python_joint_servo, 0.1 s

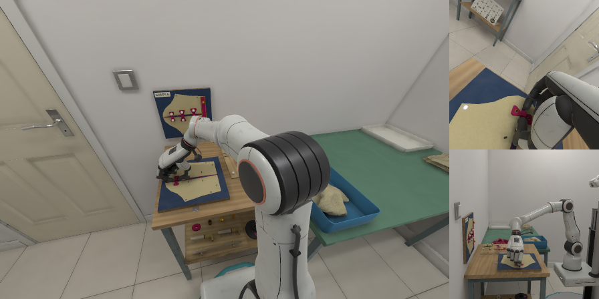R joints -12 10 102 21 71 -112, 541 243 19, 3 0 -100, 8 100 0, 9, tips 25 45 154, 26 88 157, 9 62 97, -14 58 84, -31 57 76. Torso joints 271. Base. Head -14 37. Camera 26 136 553, 78 -19 -60, -24 -97 0
arm.servo_j([-0.217, 0.180, 1.788, 0.374, 1.243, -1.950])
arm.gripper.move(0.009)
arm.move_thumb(0.025, 0.045, 0.154)
arm.move_index(0.026, 0.088, 0.157)
arm.move_middle(0.009, 0.062, 0.097)
arm.move_ring(-0.014, 0.058, 0.084)
arm.move_little(-0.031, 0.057, 0.076)
torso.move(0.271)
base.move(0.000, 0.000, 0.000)
head.move(-0.238, 0.638)

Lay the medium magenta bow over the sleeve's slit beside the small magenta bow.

arm.servo_j([-0.216, 0.178, 1.786, 0.372, 1.247, -1.950])
arm.move_thumb(0.025, 0.045, 0.155)
arm.move_index(0.025, 0.088, 0.157)
arm.move_middle(0.009, 0.062, 0.104)
arm.move_ring(-0.014, 0.058, 0.089)
arm.move_little(-0.031, 0.056, 0.081)
